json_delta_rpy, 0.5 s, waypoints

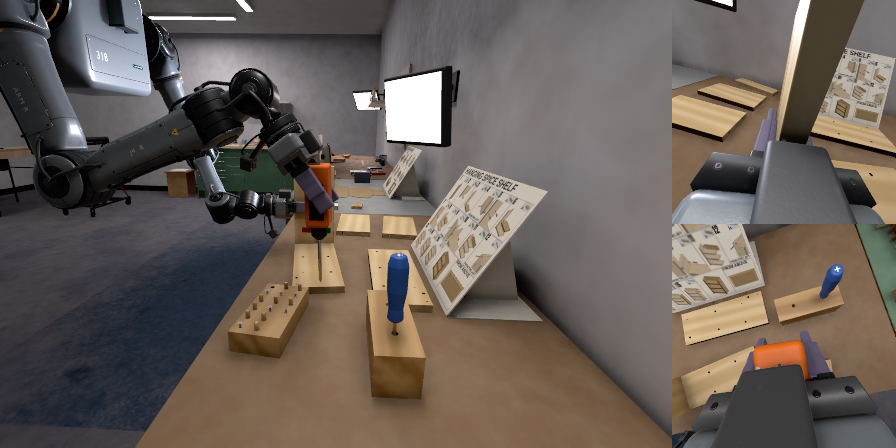R 585 -302 1106, 57 -8 -82, -14 -99 -1, 46. L 547 116 998, 100 9 -2, 9 -100 0, 22. Base. Camera 596 -861 1227, 1 96 -28, 100 0 2

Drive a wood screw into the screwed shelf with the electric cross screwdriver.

{"right": {"position": {"x": -97.8, "y": 40.5, "z": -16.0}, "rotation": {"roll": -0.3, "pitch": 0.2, "yaw": 4.6}, "grip": 0.38}, "left": {"position": {"x": -0.2, "y": -0.4, "z": -0.9}, "rotation": {"roll": 0.3, "pitch": 0.0, "yaw": -0.1}, "grip": 0.00}, "base": {"forward": 0.1, "left": 0.2, "turn_left": 0.0}}
